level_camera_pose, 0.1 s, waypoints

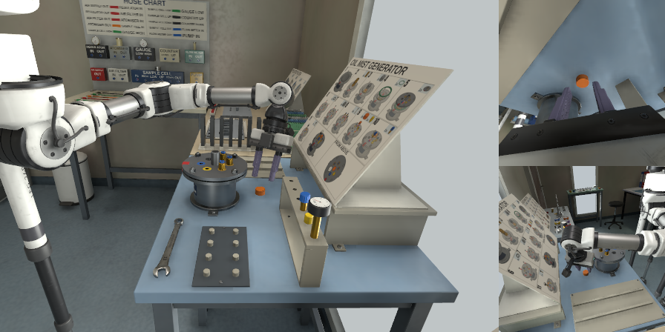R 57 335 711, -17 94 -30, 89 1 -46, 40. Camera 1237, 2 40 92, 100 -5 0
R514584428483594470589501454040

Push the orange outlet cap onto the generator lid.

R514584427484594471589501454040
